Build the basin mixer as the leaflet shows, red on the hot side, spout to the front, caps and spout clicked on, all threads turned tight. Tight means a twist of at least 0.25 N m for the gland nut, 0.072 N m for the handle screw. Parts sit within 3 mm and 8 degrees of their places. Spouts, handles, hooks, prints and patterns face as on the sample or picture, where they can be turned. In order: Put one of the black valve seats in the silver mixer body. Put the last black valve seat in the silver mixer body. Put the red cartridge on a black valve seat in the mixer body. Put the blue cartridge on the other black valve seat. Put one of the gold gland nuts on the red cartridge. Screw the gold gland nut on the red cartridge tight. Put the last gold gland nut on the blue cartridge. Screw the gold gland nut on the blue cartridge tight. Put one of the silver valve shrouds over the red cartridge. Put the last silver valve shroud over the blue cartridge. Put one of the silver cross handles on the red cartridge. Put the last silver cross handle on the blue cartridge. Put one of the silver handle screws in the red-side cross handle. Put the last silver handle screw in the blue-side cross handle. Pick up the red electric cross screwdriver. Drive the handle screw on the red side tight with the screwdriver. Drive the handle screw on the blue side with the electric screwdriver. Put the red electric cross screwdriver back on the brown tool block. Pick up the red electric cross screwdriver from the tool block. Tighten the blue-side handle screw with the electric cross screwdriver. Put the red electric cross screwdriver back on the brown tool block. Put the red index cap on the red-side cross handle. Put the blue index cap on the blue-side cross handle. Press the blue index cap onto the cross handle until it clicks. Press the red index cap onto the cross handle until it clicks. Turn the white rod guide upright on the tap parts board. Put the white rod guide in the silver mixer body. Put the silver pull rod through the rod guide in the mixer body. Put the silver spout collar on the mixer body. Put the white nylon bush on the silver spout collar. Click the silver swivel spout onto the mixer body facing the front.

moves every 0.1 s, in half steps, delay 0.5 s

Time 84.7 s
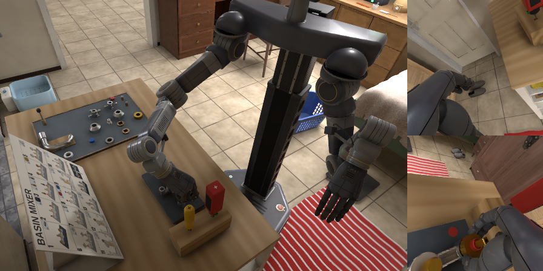C543 R489696382500600500594500467032t515522624i524569625m506569625r490540563l479539556e475651462 L596670361500600500564500577096t515512623i521394624m504394625r487393622l472396602e633686410

R500500502500602500500
R500500502500600500500
R501500504500600500500r500501499l500501498
R501500504500602500500
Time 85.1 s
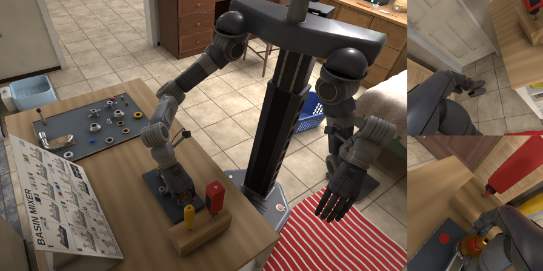C543 R489696382500600501551501414032t515523624i524569625m506570625r490540559l479539554e474663478 L596670362500600500564500577096t515512623i521394624m504394625r487393622l472396602e633686410

R501500504502602502500e532506450
R501498504502586502500t503521495r499501499l500501500
R501498504500566502500
R501498504500540500500
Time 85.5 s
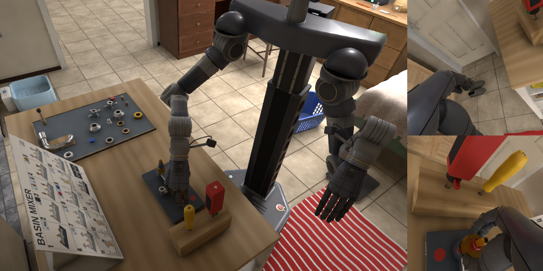C543 R489696382500600500488500401032t515523624i524569625m506570625r490541557l479540552e477668482 L596670361500600500564500577096t515512623i521394624m504394625r487393622l472396602e633686410

R501498504502516500500
hold
hold
Rt501513497i499492498m500493498
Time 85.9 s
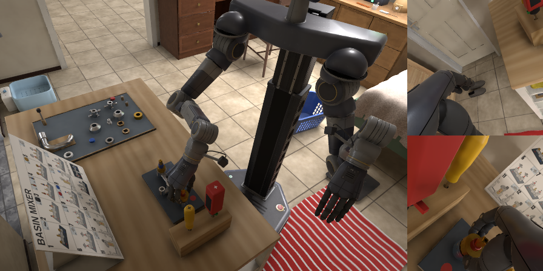C543 R489696382500600499425499434032t515523624i524569625m506570625r490542556l478542551e485670471 L596670361500600500564500577096t515512623i521394624m504394625r487393622l472396602e633686410

R501500504500496500500t500502500i500499500m500499500
R501500504500480500500t500499500i500501500m500501500
R501500504502460500500t500498500i500503500m500503500
R501500504502436500500t500497500i500503500m500503500e472498541
R501500504500414500500t500496500i500503500m500503500
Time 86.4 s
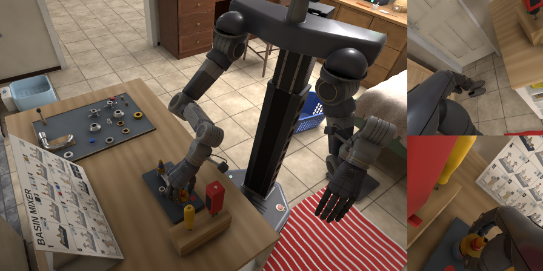C543 R489696382500600500421500439032t515523624i524570625m506570625r490542556l478542551e486670469 L596670361500600500564500577096t515512623i521394624m504394625r487393622l472396602e633686410

R499498504500404500500
R498498502500400498500t500499500i500502500r500500503l500499501
R498498502500398498500
R498498502498398498500m501500500r500499503l500499503
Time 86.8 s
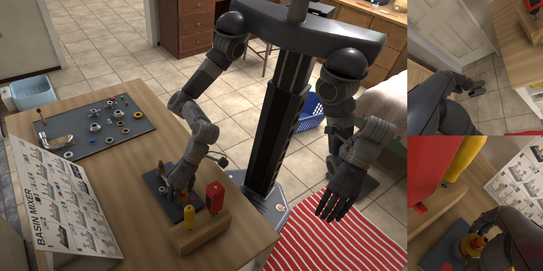C543 R489696382500600501441501419038t516520624i524573626m505574626r490542556l478542551e483670475 L596670362500600500564500577096t515512623i521394624m504394625r487393622l472396602e633686410

R498496500498398498500r501497504l501498506
R500496500500398498500t499500500r501498504l501499504
R500498500500398498500r500498503
R500498502498402498500r500500502l500500502e505442421
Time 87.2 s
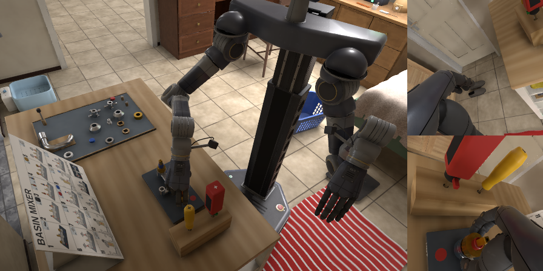C543 R490697383500600502511502401042t516518624i524575626m505575626r490542558l478541552e476666481 L596670362500600500564500577096t515512623i521394624m504394625r487393622l472396602e633686410

R500496502498420498500r500500502
R500496502498440500500t500505500i500495500m500495500r500501503l501499503
R501498504500462500500i500494500m500494500
R501498504500480500500t500505500i500494500m500494500
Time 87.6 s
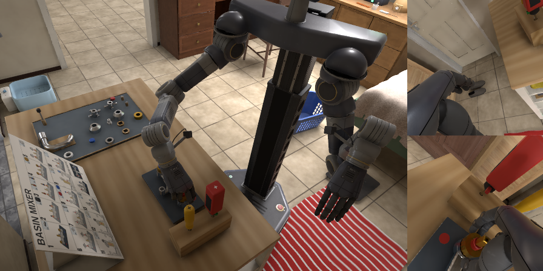C543 R489697382500600501577501436042t515518624i524576626m506575626r490539563l478540557e474657471 L596670362500600500564500577096t515512623i521394624m504394625r487393622l472396602e633686410

R500500502500492500500t500499500i500494500m500499500
Ri500493500
Rt500506499i499497499m500496498
R499500504500502502500t501516497i499495498m500492497r500501498l500500498
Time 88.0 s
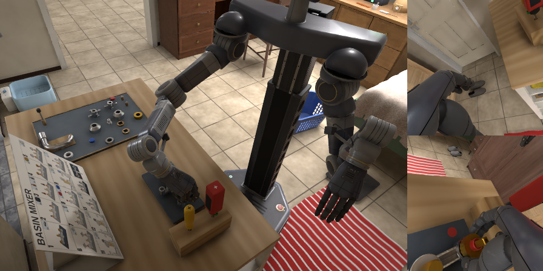C543 R489696382500600500597500478036t515521625i524572626m506572626r490540566l479539560e476648459 L596670361500600500564500577096t515512623i521394624m504394625r487393622l472396602e633686410

R499500504500518502500t501522495i498492497m500490497r500500497l500500497
R498498502500540500500t501517496i499492498m500492498l501500497
R498500502498568500500r500500497l501500497e478542566
R499500504498588500500m499491497r500500497
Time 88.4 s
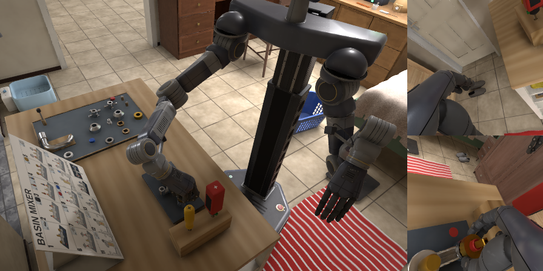C543 R489696382501600500598499481035t515519625i525568626m506571626r490540566l479539560e477648457 L596670362500600500564500577096t515512623i521394624m504394625r487393622l472396602e633686410

R499500504500598500500t502518496i498491498m499489497r500500497l500500497
R498500502500602500500t503520495i498489497m499488496r500500497
R501500504500604500500t503521495m500487496l500500498e503534551
R501500504500602500500r500501497l500501498
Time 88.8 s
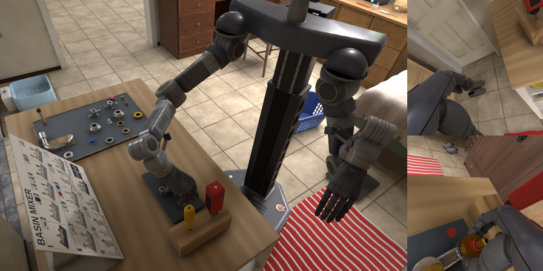C543 R489696382500600501592500461032t515522624i524568625m507570626r490540563l479539557e475651462 L596670361500600500564500577096t515512623i521394624m504394625r487393622l472396602e633686410

R501500504500600500500
R501500504500600502500
R501500504502600502500r499501499l500501499
R501500504502600502500
